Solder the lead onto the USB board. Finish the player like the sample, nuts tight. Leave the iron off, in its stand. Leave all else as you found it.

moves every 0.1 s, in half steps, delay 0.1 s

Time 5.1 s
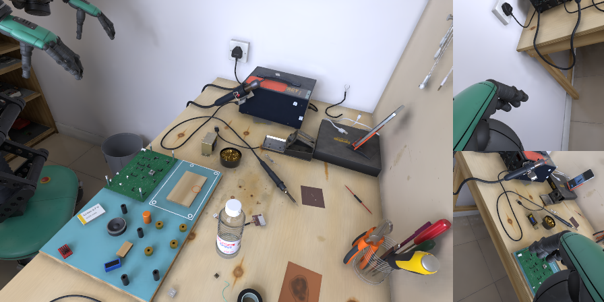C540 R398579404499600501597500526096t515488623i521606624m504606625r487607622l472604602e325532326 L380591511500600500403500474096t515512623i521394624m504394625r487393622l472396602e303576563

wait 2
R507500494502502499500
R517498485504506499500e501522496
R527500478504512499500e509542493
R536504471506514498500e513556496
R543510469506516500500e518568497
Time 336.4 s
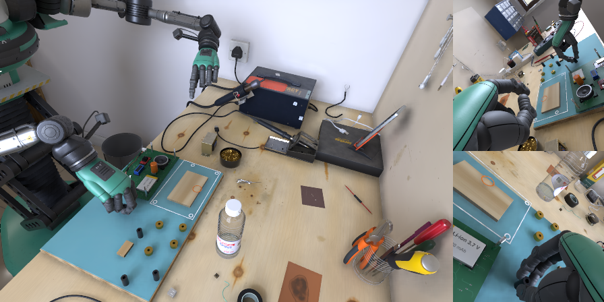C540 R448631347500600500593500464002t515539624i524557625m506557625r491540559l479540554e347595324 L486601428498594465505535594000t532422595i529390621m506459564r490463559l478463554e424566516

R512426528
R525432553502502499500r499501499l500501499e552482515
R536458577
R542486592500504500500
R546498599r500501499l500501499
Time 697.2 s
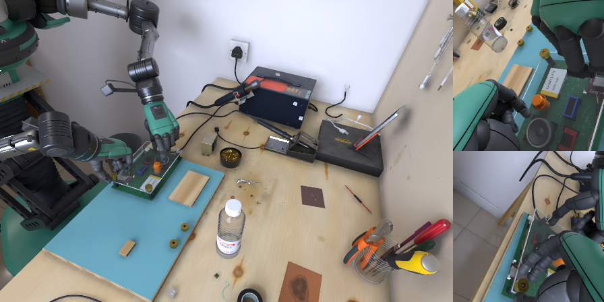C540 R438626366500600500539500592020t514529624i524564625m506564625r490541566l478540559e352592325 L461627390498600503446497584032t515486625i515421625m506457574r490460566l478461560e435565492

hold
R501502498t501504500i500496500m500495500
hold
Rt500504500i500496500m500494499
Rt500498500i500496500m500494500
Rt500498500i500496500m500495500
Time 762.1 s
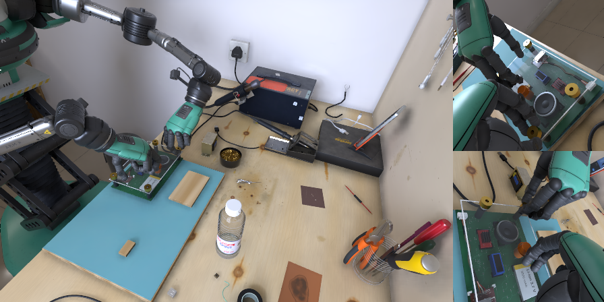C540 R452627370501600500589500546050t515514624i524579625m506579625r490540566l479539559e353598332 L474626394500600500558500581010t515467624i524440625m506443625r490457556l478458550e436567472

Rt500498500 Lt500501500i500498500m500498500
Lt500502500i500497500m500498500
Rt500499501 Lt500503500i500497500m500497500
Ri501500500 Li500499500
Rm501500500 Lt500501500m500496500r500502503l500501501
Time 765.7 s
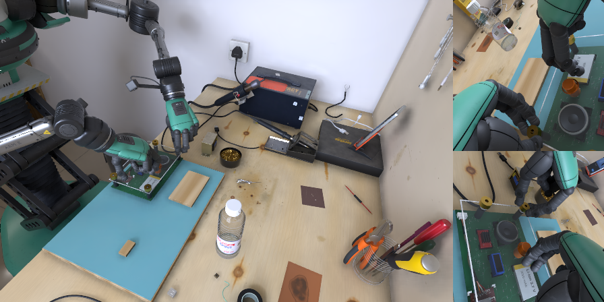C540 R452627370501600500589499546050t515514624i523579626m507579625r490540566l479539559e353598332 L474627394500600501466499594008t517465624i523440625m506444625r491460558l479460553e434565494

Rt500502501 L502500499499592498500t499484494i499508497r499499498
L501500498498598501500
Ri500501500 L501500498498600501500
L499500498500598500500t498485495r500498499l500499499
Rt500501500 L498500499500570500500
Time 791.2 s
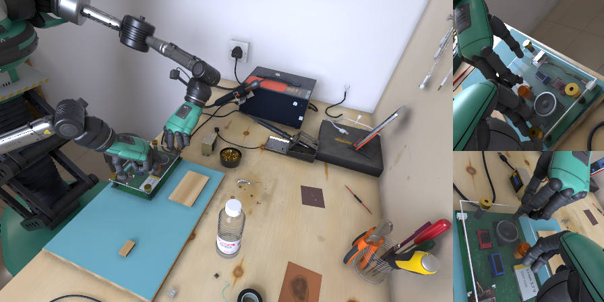C540 R452627370501600500589499546050t515514624i524579625m506579625r490540566l479539559e353597332 L474626394500600500558500581011t516468624i525440627m505443626r490458556l478459551e434573471

Lt500502500i499499500m500498500
Lt500505500i499495499m500494499r500500501l500500501
Lt500503500i499494498m500492499r500500503
Lt500501500m501494500r500501504l501502505
Rt500499500 Li500499500m501498501r500502507l500501503
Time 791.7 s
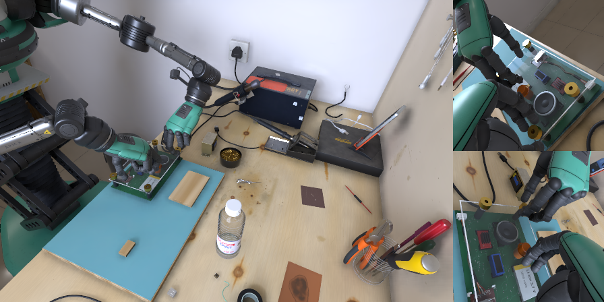C540 R452627370501600500589499546050t515514624i524579625m506579625r490540566l479539559e353597332 L474626394500600500558500581021t516472624i524435625m505436625r490458558l478459552e434573471

L499500498500496500500i500501500r500501505l501503504
L502500499500466500500i500502500m500501500r500500504l501502503e502504545
L502502501501428502500r500500502l501501503
L501502502501406502500r500500502
L500500500498402501500
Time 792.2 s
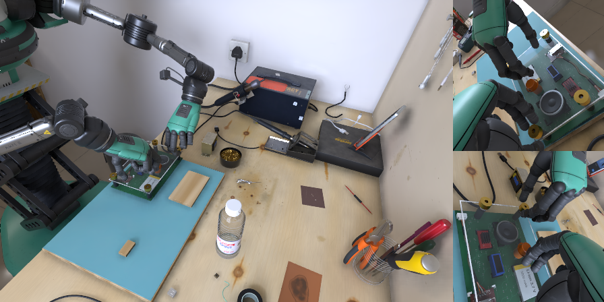C540 R452627370501600500589499546050t515514624i524579625m506579625r490540566l479539559e353598332 L474627395500600501521499598020t516471624i524435625m506436625r490460565l479462558e433574484

L499500498498402501500l500499501
L498502499499404502500t499500500e488506545
L499502498499404502500
L502502499501402502500
L502502499501400502500
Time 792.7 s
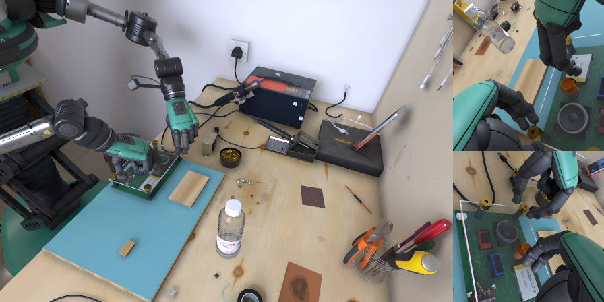C540 R452627370501600500589499546050t515514624i524579625m506579625r490540566l479539559e353597332 L474627395499600500441499581020t515471624i524436625m506436625r490460566l479461559e431576494

L502502499501402502500
Rt500500501 L502502499500430500500
L502500499502466499500
Ri500501499 L502502499
Lt500498500i500501500m500502500
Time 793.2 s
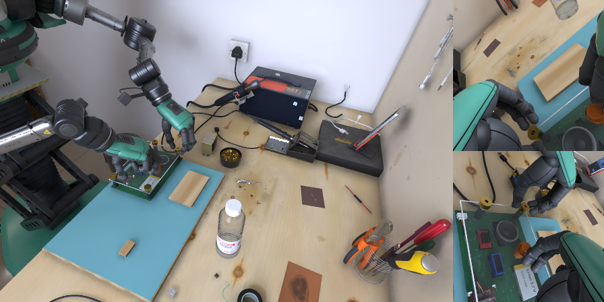C540 R452627370500600500589500546049t515515625i524580625m506579625r490540566l479539559e353597332 L474626394500600500410500543020t515471624i524436625m506436625r490460566l479461559e430579489

Rt500499500 Lt500495500i500504500m500505500
Ri500500501m500501500 L502502499500500500500t500495500i500504500m500505500
Ri500499501 Lt500495500i500505500m500505500
Lt500500499i500505500m500505500
Li500501500m500505500
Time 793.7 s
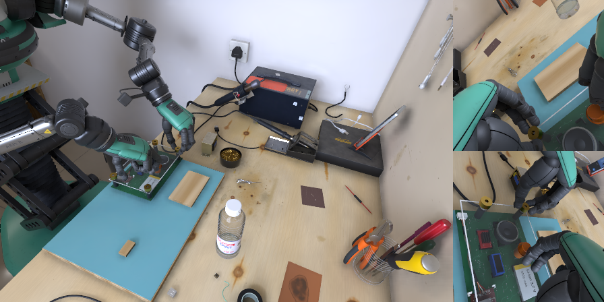C540 R452627370500600500589500546050t515515625i524580625m506579625r490540566l479539559e354597332 L474627394500600500410500543012t515468625i524440626m506442625r490460566l479461559e430579489

Lm500505500
Rt500499500 Lt501493499i499503499m500501499
Lt501487497i499507498m500503497r500500497l500500498
Lt501486496i499507498m500504497
L500500500500502500500r500500497l501500497
L502500499500532500500i499507498r500500497
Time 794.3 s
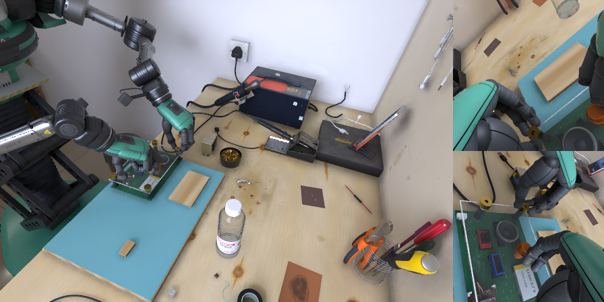C540 R452627370501600500589499546050t515514624i524580625m506580625r490540566l479539559e353597332 L474627394500600500410500544009t515467624i524441626m506444625r490460563l479461557e430579489

L502500499500570500500r500500497l501499498
L502500499500592500500i498508497m499505497r500500497l500500498
Ri500499500 L502500499500598500500t501486496i498509497m499506497r500500497l500500498
L502500499499598498500t501485496i498510497m500507497l500500498
L502498499498598499500t501484495i498511496r500499497l500499498
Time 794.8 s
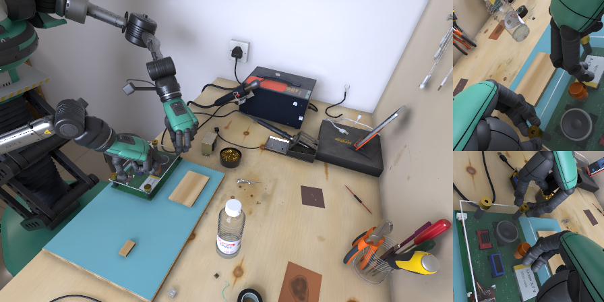C540 R452627370501600500589499546050t515514624i524579625m506580625r490540566l479539559e353597332 L474627394500600501454499589008t515466624i524441626m506445625r490460559l479460554e431575493

L502498499498598501500m500507497l500499498
L502500499498598501500
L502500499500600500500t500485495r499499499l500499499
L500500500499600498500
L499498498500574500500
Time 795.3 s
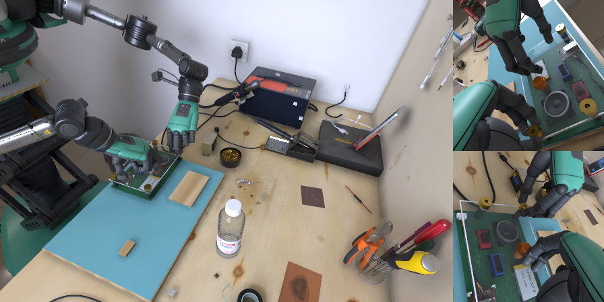C540 R452627370501600500589499546050t515514624i524580625m506580625r490540566l479539559e353597332 L474627394500600500537499593008t516465624i524440626m506444625r490458557l479459551e433574476

L500498500500536500500r500498499
Ri499498500
hold
Lt500487496i498510497m499507497
Lt500494498i499504498m500503498
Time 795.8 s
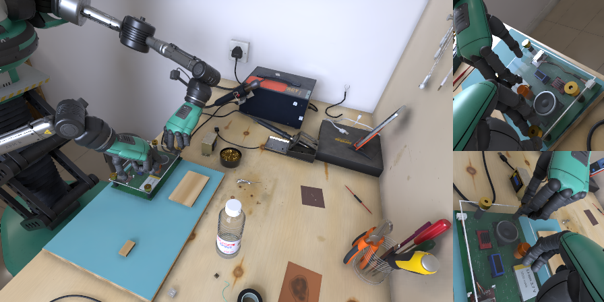C540 R452627370500600500589499546050t515514624i524579625m506580625r490540566l479539559e353597332 L474627394501600500559500581008t516465624i524441626m506444625r490457556l478459551e434573471

Lt500501500i500499500m501500500
Lt500501500m500499500
Rt501500500 L500500500t500502500i500499500m500499500
Lt500502500i500498500m500498500
Lt500504500i500497500m500496500
Lt500503500m500493500r500501502l500501502
Li499499499m500493499r500502506l500502505
Lm500497499r500502504l500501504
